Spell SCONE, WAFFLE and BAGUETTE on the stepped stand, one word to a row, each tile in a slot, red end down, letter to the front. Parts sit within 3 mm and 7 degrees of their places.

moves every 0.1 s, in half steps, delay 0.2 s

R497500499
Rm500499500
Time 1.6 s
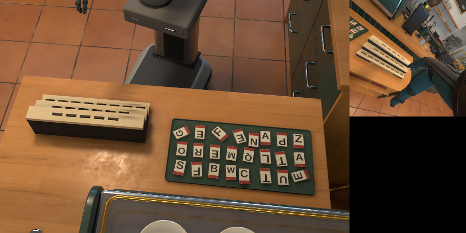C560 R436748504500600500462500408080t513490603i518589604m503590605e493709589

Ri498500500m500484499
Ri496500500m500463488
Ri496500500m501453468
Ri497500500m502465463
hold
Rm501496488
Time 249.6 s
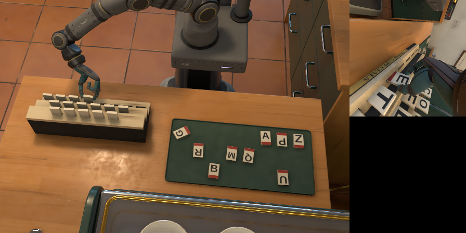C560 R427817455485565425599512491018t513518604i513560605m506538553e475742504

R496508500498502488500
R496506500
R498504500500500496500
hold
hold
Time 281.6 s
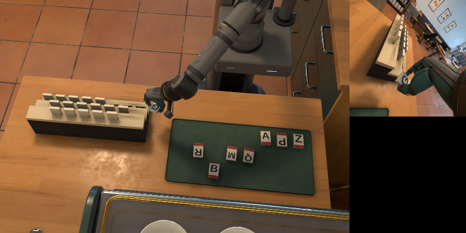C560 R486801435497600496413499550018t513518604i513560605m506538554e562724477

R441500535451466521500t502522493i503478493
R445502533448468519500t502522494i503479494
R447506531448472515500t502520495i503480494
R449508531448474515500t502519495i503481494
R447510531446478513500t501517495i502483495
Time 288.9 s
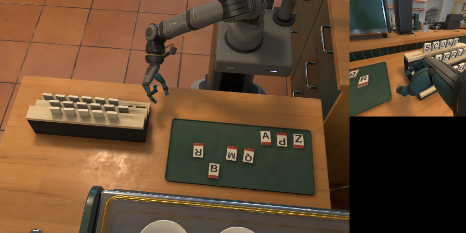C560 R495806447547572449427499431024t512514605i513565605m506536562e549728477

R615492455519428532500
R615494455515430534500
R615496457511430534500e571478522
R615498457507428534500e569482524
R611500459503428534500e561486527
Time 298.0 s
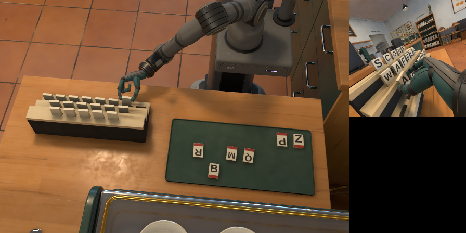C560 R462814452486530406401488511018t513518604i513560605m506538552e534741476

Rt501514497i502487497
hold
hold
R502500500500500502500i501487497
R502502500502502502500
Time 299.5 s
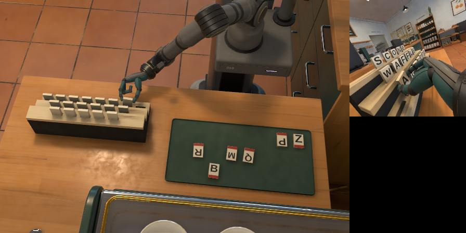C560 R463816452485531406402486511018t512518604i513560605m506538552e534743475

R494510500498500486500
R494510500498500486500
R494508500500500490500
R496506500500500492500
R498504500
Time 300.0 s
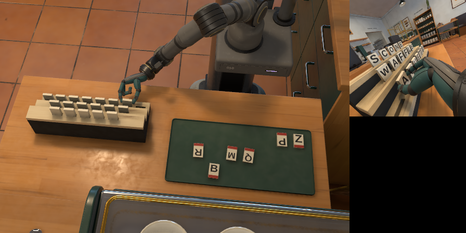C560 R462819452487531406401494512018t512519604i513560605m506538552e533743476

hold
hold
hold
Rt501507499i501493499
Rt500501500i500499500
Rt500499500i500501500
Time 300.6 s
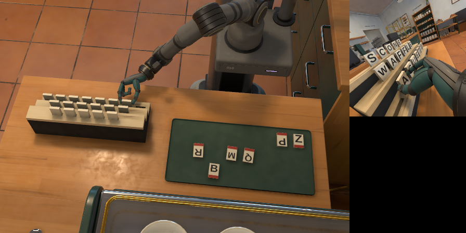C560 R462820452488531406401498511018t512518604i513560605m506538552e532743477

Rt500499500i500501500
Rt500498500i500502500
Rt500497500i500502500
Ri500502500
Rm500500501
Rm500499504
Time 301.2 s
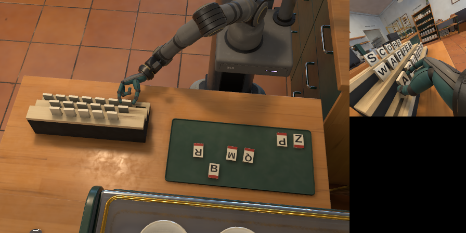C560 R462820452488531406401498512022t512516604i513563605m506538552e532743477

Rm500499505
Rm500500505
Rm500499504
R500498502
R502496510500502500500
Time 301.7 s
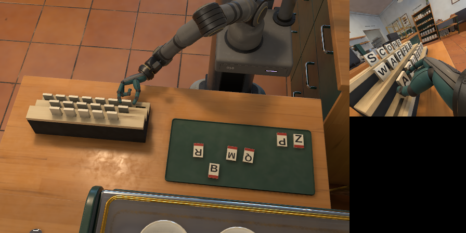C560 R462820452488531406401498511024t512514604i513564605m506537556e532743477

R506490520504500500500m500500501
R517478530510494498500m500500502
R531466525518482498500i500501500e526460509
R542454507528466499500m500500502
R554452483536452501500
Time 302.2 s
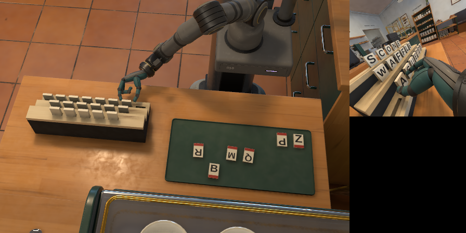C560 R463818455489534406401498511023t512514604i513564605m506536560e533741478

R559456461542440505500
R565462448544434507500
R567466438544430513500e552468499
R568472434540430517500
R568476428539428521500
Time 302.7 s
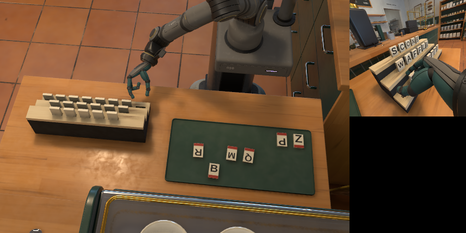C560 R475809452519557420403498475024t512514604i513565605m506536562e543730480

R568482426535428523500
R568484426531428525500
R568488426527428527500
R568490424523428529500
R570494424519426532500e535512475
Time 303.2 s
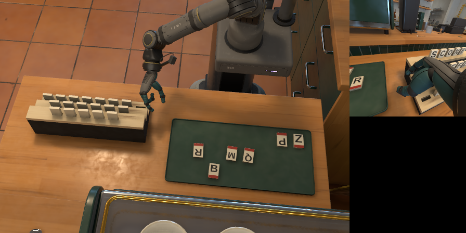C560 R491805438542580458430498428024t512514604i513565605m506536562e553726478

R570496426515426534500
R568498428511426534500
R566502428505426534500
R564504430501426534500
R564506432497424534500
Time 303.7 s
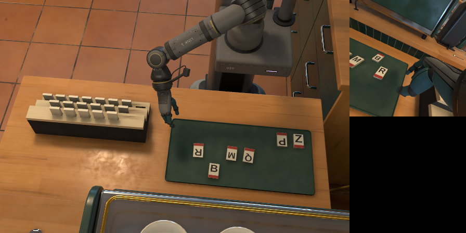C560 R506804423533594492479499402024t512514604i513565605m506536562e560728474

R562510436495424534500
R561512438491424532500
R559516441487424530500
R555516443483424526500
R551522445481424524500
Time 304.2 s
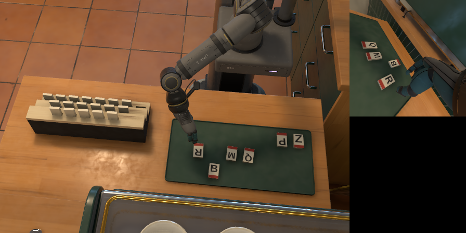C560 R518806410511599503531500405024t512514604i513565605m506536562e565731469

R549524447479424523500
R545530451476424519500
R541534453474424515500
R535540459474428511500
R527544465478438509500
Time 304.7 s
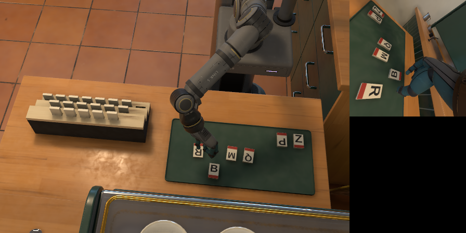C560 R530811396491599488582500443024t512514604i513565605m506536562e565738464

R519544474484452504500
R512540484490470502500
R504530492
hold
R500506500500500500500
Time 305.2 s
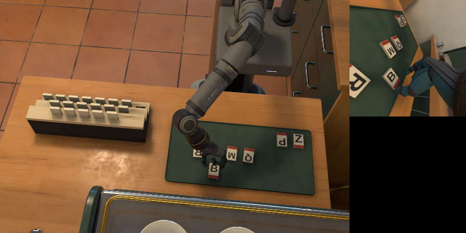C560 R536820388495595470599500483024t512514604i513565605m506536562e560748460

hold
hold
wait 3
R502504506t501498500i500502500
R504512512
R506520518t500498500
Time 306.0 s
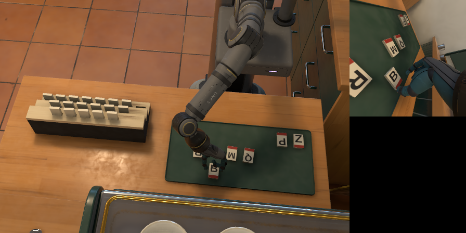C560 R537822388495595469599500485024t512514604i513565605m506536562e559750459

R506526520
R504528516500502500500
R502526512
R500522506
R500516502
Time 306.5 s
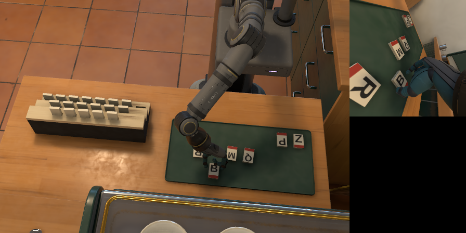C560 R538827391495595469599500484027t513512604i513567605m506536562e561749459

hold
R500504500
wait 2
Rt500506500i500495500
hold
Ri500495500
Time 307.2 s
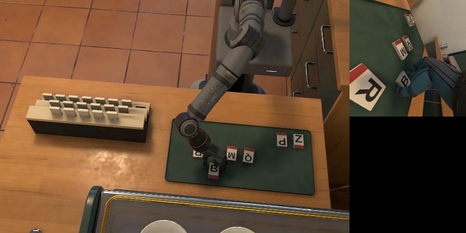C560 R538830392495595469599500484027t512512604i513567605m506536562e561750459

Rt500504500i500495500
Rt501504500i501494500
Rt501504500
Rt501507499i501492499
Rt502520495i503479494m500500498
Rt503530488i505469487m500500497
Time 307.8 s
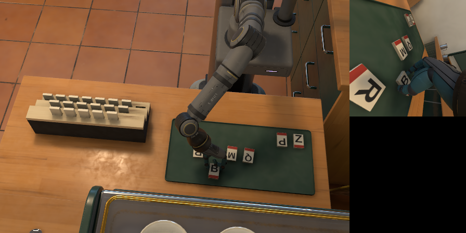C560 R538830392495595469599500484018t512518605i512561606m506536562e561750459

Rt503527491i504473490
Rt503526491m500500497
Rt502524492i504475491
R498496500t502522493i504477493m500500497
R498488500t502519494i504480494
R498470502t502515496i503484496m500500497
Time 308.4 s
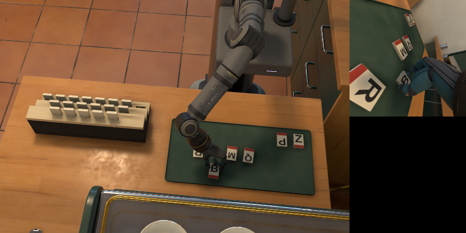C560 R538830392495595469599500484016t512519604i512560605m506536558e561750459

R498448508502502500500t501507499i501492499
R496426518508514498500t501506499i500493499m500500498
R493410530516530494500t501507499i501492499m500501499
R485408542524548489500t501509498i501491498
R475420553530562485500t501511498i501489498m500501499
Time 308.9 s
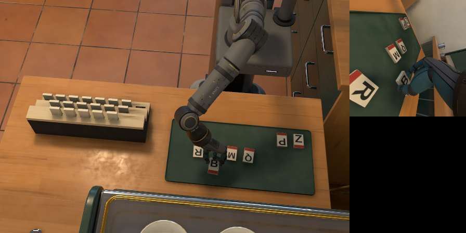C560 R537820394494596472598500479018t512518604i513560606m506536554e562745461

R465436559532570481500t501513497i501487497e517452532
R459450561531572477500t501516496i502484496
R455460561529572473500t501518496i502483495
R451470561525572469500t502519495i503481494
R447476561521572467500t501514497i502487497
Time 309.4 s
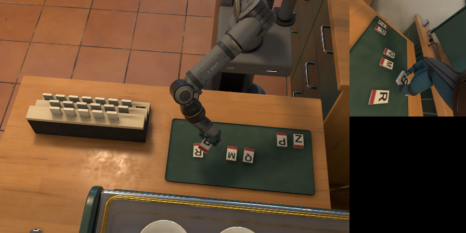C560 R531805406499600496577498436017t513518604i513560606m506538553e566732468

R443480561517574466500t501508499i501492499
R441484561513574464500t501509498
R439486562509572462500i501491498
R437490562505572462500t501509499i501491498
R437492562501572462500
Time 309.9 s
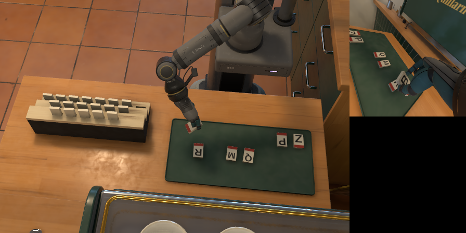C560 R520800420526597503530495405018t513518604i513560606m506538553e563727473

R437496560497572462500
R437500560491572462500
R435502560487572464500i501492498
R437504558483572466500t500508498m500500501e474496515
R437506556479572469500i500493498
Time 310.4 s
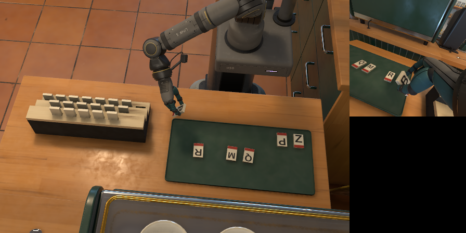C560 R507799433549585480474493404018t513518605i513560606m506538553e557724478

R439510554475574471500
R439514552473574473500t501510498i501491498
R441516547469574477500t501512498i502488498
R441520541468572481500t501513497m500500499
R443524537466572485500i502487497e476516495
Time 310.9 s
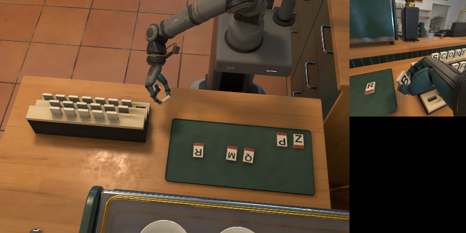C560 R494800443544566439425490435018t512518604i512560605m506538554e551724482

R445530533464572489500i502488497e476526485
R447538527464574493500i502487497
R450544519466566497500t501514497i502486497
R458548513472556501500t502516496i502484496
R470546505480538502500t502519495i502481495
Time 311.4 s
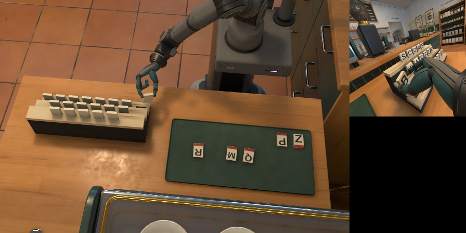C560 R481805449512544411403489481017t512519604i513560605m506538553e545728481

R482540500490522502500t502520495i502480494
R490530500496510500500t502518496i502482495
Rt501511498i501489498m500500499
Rt501509498i501491498
hold
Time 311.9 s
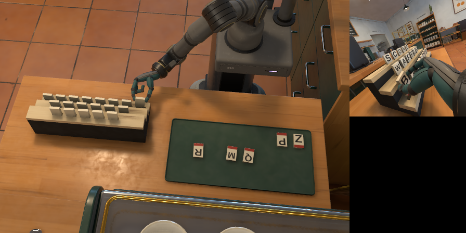C560 R474814451486531406401488510017t513519604i513559605m506538553e539737476

Rt501509498i501491498
Rm500500501
hold
Rt501510498i501490498
hold
Rt501511498
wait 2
R500500498
R502502498500502502500
R502502498500502504500
R502504498
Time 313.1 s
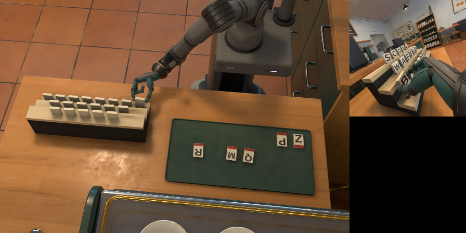C560 R474814451486531406401488511018t513518604i512560605m506538553e539737475

R502504498
R502506498
R502506500
R504508500
R502508500
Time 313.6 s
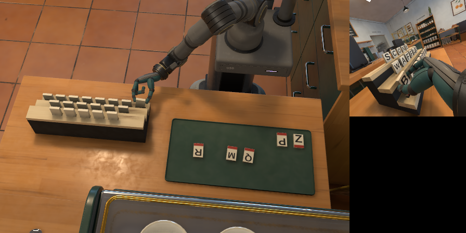C560 R475815451485531406402486511018t513518604i512560605m506538553e539738475

R502508500500500496500
R498508500500500492500
R494510500500500488500
R492510500500500486500
R494510500500500486500
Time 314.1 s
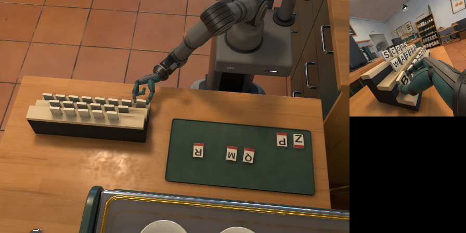C560 R475817451486531406401489511018t513518604i512560605m506538553e538739474

R496508500500500488500
R498506500
R498504500500500496500
hold
hold
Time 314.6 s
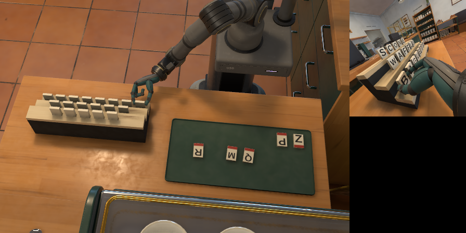C560 R474819451488532406401497511018t513518604i512560605m506538553e537739475

Rt500510498
R500500498
hold
Rt500505499i501495499
Rt500501500i500499500
Rt500499500i500501500
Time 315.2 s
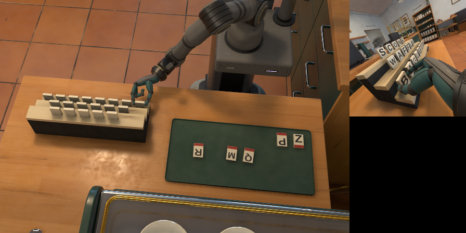C560 R474820451489532406401498511018t512518604i512560605m506538553e537739475

Rt500498500i500501500
Rt500498500i500502500
Rt500497500i500502500
Ri500503500
Rm500500502
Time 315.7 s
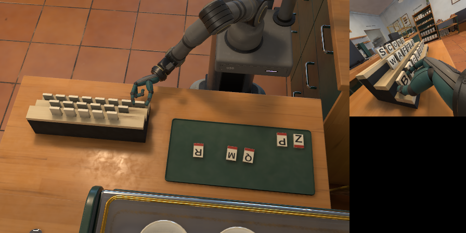C560 R474820451489532406401498511022t512516604i512563606m506538553e537739475

hold
hold
Ri500501500
hold
R500498502
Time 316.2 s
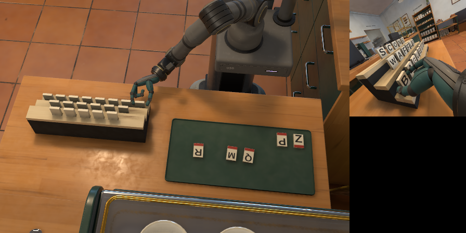C560 R474820451489532406401498511024t512514604i512565606m506538555e537739475

R500494508
R502488520
R505478536e502486510
R505464556m500499501e502476518
R508452574m500499504e503466530
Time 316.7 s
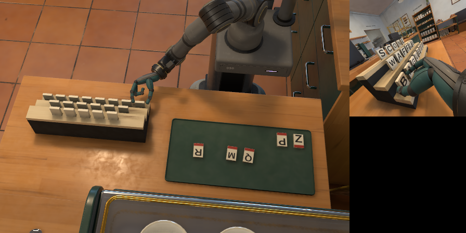C560 R474818453489532406401498511025t512514604i512565606m506538555e537738476

R510446586m500500505e501460538
R510444588m499500505e503462542
R510450578498500500500e503466538
R508460562i500499500m500500502e503474530
R505472544
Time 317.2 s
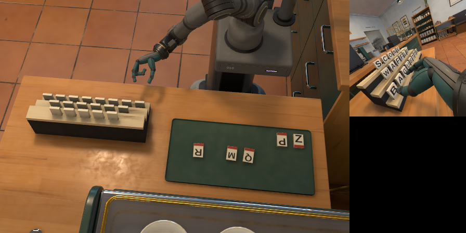C560 R476808470488532406401498512025t512514604i512565606m505537560e538731482

R503482526m500500501
R500490514
hold
hold
hold
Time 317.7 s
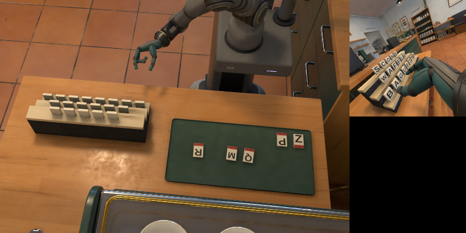C560 R477803477488531406401498512024t512514604i512565606m505537562e538727487

hold
hold
hold
hold
hold
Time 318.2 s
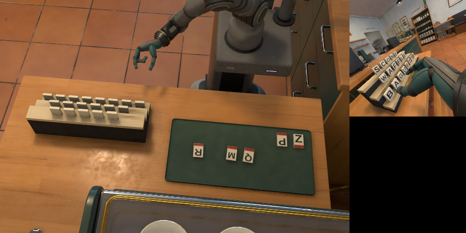C560 R477803478488531406401498512024t512514604i512565606m505537562e538727487

hold
hold
